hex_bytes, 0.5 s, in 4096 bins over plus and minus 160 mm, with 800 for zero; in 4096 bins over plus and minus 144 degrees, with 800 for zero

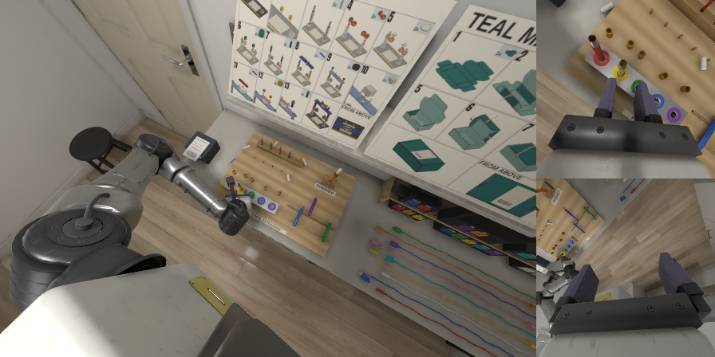R 347 218 -143, 0 100 0, 50 0 -87, 94. L -111 691 198, -3 74 67, 100 3 1, 30. Base. Head 37 69. Camera 813, 0 93 36, 100 0 0

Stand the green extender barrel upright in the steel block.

80080080080080080000063DDF46648326A58AFA3F800800800800800
